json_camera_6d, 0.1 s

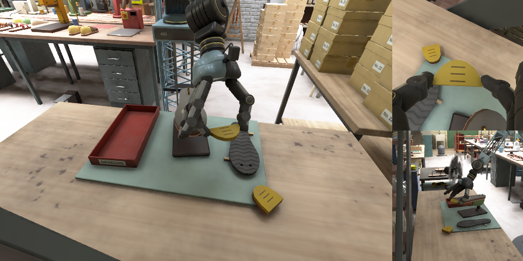R 67 -12 463, 14 99 -3, -96 13 -26, 73, tips 0 -50 175, 30 103 173, 0 47 178, -30 98 176. Camera 458, 1 -78 -62
{"arm": {"position": [0.067, -0.012, 0.463], "rotation": [0.255, -0.066, -0.965, -0.956, 0.130, -0.262], "gripper": 0.073, "thumb": [0.000, -0.050, 0.175], "index": [0.030, 0.103, 0.173], "middle": [0.000, 0.047, 0.178], "ring": [-0.030, 0.098, 0.176]}}

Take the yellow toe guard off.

{"arm": {"position": [0.103, 0.033, 0.461], "rotation": [0.338, -0.095, -0.936, -0.914, 0.203, -0.351], "gripper": 0.058, "thumb": [0.000, -0.033, 0.173], "index": [0.030, 0.108, 0.170], "middle": [0.000, 0.022, 0.174], "ring": [-0.030, 0.098, 0.176]}}
